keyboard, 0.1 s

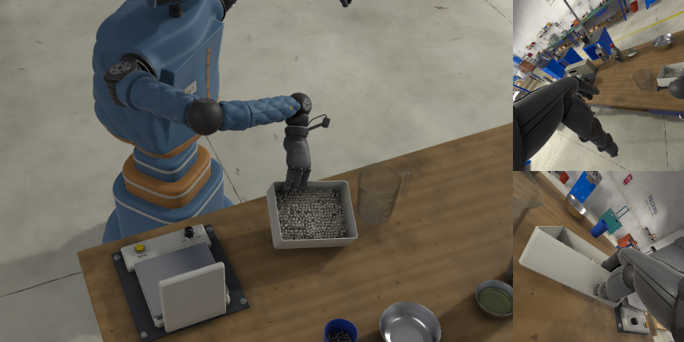R 124 1466 1388, -17 97 -20, 11 -18 -98, 0, tips 12 38 124, 24 53 123, 6 54 125, -14 59 121. L 204 1080 1740, 0 100 0, -88 0 47, 96, tips 17 13 122, 29 -106 123, 6 -107 125, -18 -107 121. Camera 2390, 1 71 70, 100 -1 0

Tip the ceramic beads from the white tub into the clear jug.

R> r24 j1 ring 0 2 1 L> w1
